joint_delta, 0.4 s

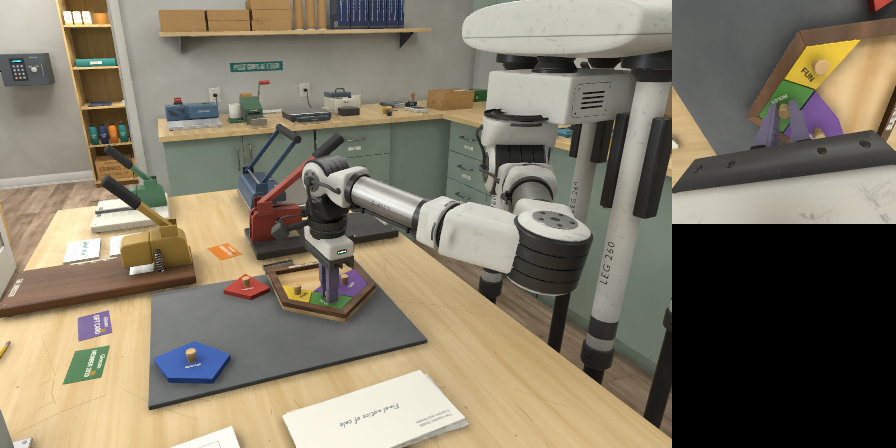R joints -59 87 84 127 89 96 110, 623 -32 41, 0 -1 -100, 4 -100 1, 15. Torso joints 638. Base. Camera 912 679 477, -37 -86 -36, -92 40 -2

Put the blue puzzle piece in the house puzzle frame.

R500500500500500500500519 B500500500
